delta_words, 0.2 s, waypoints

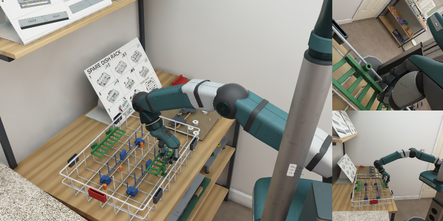R 5 878 912, -11 99 -8, 89 6 -46, 3, tips 15 37 124, 23 55 125, 6 55 125. Base. Camera 998, 0 58 81, 100 0 0

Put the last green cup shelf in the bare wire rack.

R down 7 tipaway 0 close 2t501512496i499494498m500495498 B500500500
